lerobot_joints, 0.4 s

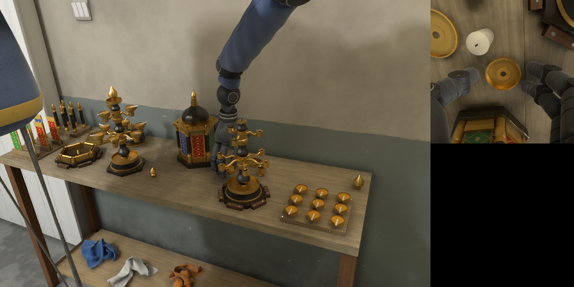R joints 79 20 -121 83 -52 -5 -32, 750 -80 24, -2 4 -100, -99 -11 1, 65, tips 0 -46 177, 15 44 178, -15 40 178. Torso joints 910. Camera -69 -799 643, 65 62 -44, 67 -74 -6
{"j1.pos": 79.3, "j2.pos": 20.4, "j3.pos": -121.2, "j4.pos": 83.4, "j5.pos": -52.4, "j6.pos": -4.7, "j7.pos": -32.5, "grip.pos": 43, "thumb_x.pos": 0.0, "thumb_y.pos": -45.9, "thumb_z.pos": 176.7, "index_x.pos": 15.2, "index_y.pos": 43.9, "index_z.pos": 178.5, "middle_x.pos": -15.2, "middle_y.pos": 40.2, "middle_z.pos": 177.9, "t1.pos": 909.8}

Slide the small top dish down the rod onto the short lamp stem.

{"j1.pos": 79.8, "j2.pos": 19.2, "j3.pos": -121.8, "j4.pos": 83.8, "j5.pos": -54.2, "j6.pos": -6.7, "j7.pos": -30.7, "grip.pos": 40, "thumb_x.pos": 0.0, "thumb_y.pos": -42.8, "thumb_z.pos": 176.4, "index_x.pos": 15.2, "index_y.pos": 41.8, "index_z.pos": 178.1, "middle_x.pos": -15.2, "middle_y.pos": 41.1, "middle_z.pos": 177.7, "t1.pos": 910.0}
